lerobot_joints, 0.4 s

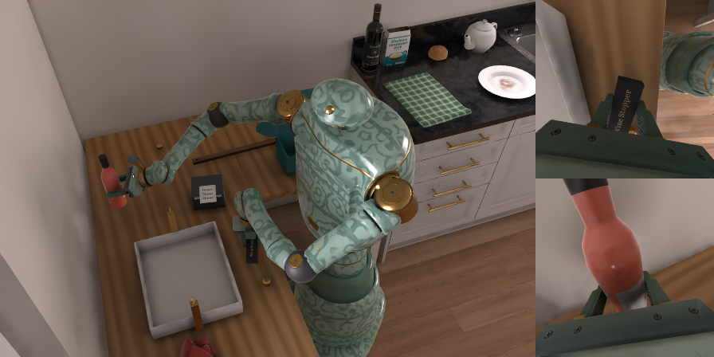R joints 60 56 -75 73 7 -52 -67, 658 -536 135, 81 -48 -34, -51 -86 0, 57. L joints 70 -3 -91 93 100 -112 11, 337 -91 70, 0 1 -100, -86 51 1, 39. Torso joints 345. Base. Camera 831 849 1467, -36 -60 -72, -85 53 -2
{"right_j1.pos": 60.4, "right_j2.pos": 56.0, "right_j3.pos": -74.9, "right_j4.pos": 72.7, "right_j5.pos": 7.0, "right_j6.pos": -51.8, "right_j7.pos": -67.1, "right_grip.pos": 52, "left_j1.pos": 69.8, "left_j2.pos": -2.9, "left_j3.pos": -91.1, "left_j4.pos": 92.6, "left_j5.pos": 100.1, "left_j6.pos": -112.2, "left_j7.pos": 11.2, "left_grip.pos": 36, "t1.pos": 345.0, "forward.pos": 0.0, "left.pos": 0.0, "turn_left.pos": 0.0}

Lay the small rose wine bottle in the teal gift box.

{"right_j1.pos": 61.8, "right_j2.pos": 57.6, "right_j3.pos": -74.4, "right_j4.pos": 75.5, "right_j5.pos": 9.7, "right_j6.pos": -53.3, "right_j7.pos": -69.2, "right_grip.pos": 43, "left_j1.pos": 72.2, "left_j2.pos": -2.9, "left_j3.pos": -90.7, "left_j4.pos": 94.0, "left_j5.pos": 103.3, "left_j6.pos": -113.4, "left_j7.pos": 13.1, "left_grip.pos": 34, "t1.pos": 344.3, "forward.pos": 0.0, "left.pos": 0.0, "turn_left.pos": 0.0}
